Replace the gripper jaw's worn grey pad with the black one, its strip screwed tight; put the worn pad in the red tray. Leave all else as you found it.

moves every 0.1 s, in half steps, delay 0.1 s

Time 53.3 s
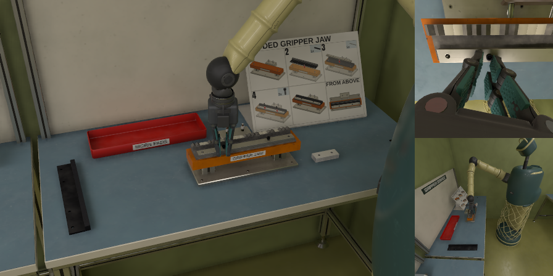C533 R510705553501600499600499500014e590560571

R512500516
R511500485
R505498464
R492498465
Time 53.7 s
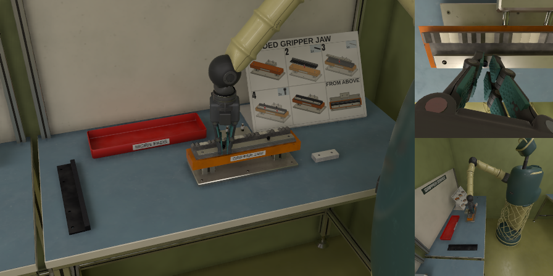C533 R511705554500600500600500500013e593560572

R483498486
R486498517
R491500539
R501500535
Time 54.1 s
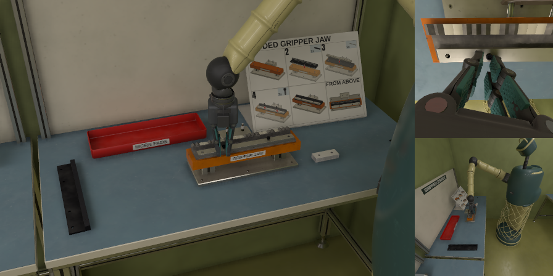C533 R510704553501600499600499500014e590560571

R511500518
R512500484
R506498462
R493498464
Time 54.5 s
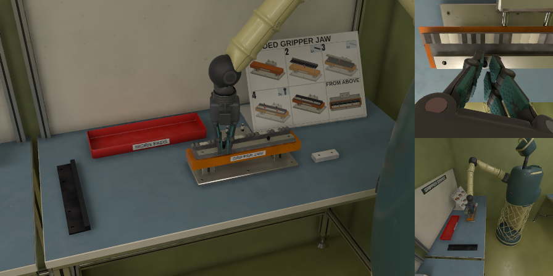C533 R511705554500600500600500500013e593560572

R482498483
R484500507
R491500520
R495500520
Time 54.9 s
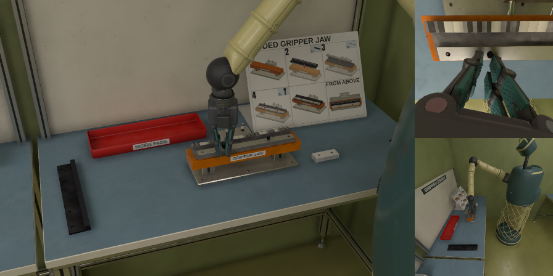C533 R510705552501600500600499500014e590560571

R500500507501498503486
R502500501
hold
R497500498500500500500
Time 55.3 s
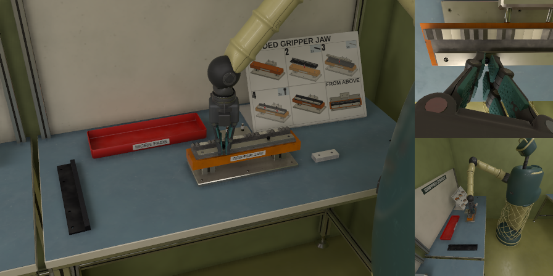C533 R511705554500600500600500500009e592560572

hold
R497498498
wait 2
R497496498
R497494498
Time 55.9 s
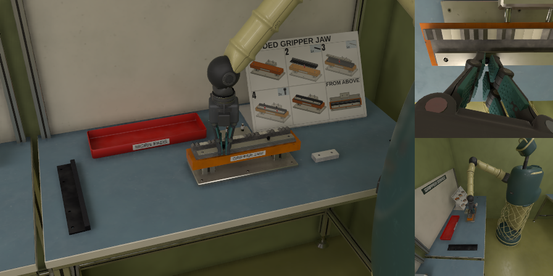C533 R511705554501600500600499500009e591560571

hold
hold
hold
R500500500499500502511
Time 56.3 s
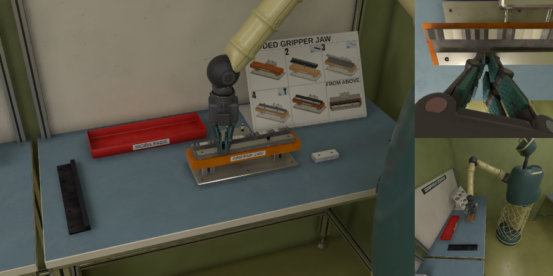C533 R511704554500600500600500500009e591559571

hold
hold
hold
R499496497500500500506
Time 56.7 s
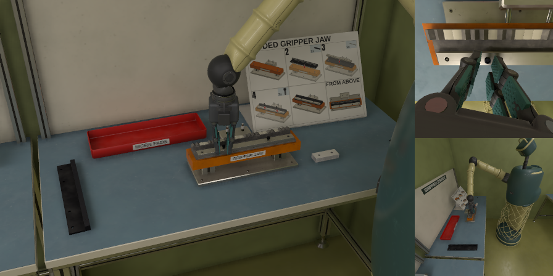C533 R511704554500600500600500500020e592560572

R501486498
R506474501
R532470509
R561472519
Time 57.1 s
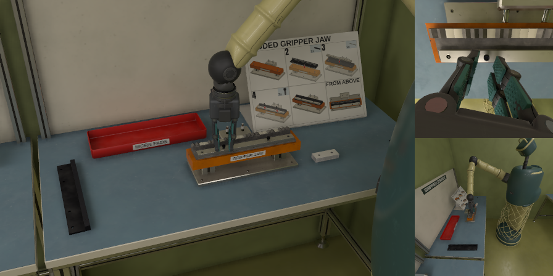C533 R512700554500600500600500500026e594558572

R586484527
R599496532
R602502531
R594504529
